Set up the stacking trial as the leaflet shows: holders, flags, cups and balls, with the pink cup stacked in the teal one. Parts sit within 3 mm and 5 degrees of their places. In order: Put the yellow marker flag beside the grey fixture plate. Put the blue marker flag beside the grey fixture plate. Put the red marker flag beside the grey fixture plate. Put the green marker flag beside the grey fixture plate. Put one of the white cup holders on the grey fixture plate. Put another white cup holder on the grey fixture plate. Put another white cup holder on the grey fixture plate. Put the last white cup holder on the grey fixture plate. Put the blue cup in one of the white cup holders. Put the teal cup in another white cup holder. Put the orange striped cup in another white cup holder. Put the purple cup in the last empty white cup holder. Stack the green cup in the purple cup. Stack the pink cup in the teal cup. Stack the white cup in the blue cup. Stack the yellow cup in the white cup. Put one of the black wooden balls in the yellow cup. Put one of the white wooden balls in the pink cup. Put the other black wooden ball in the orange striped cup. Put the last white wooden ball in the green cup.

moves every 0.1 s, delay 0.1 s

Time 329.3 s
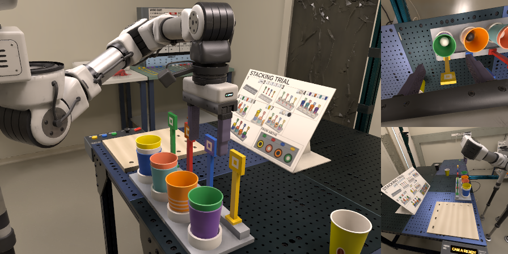C521 R506563391500600500443500582080e464518470

hold
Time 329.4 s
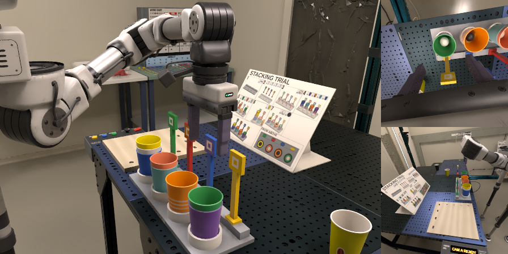C521 R506563391500600500443500582080e464518470

done
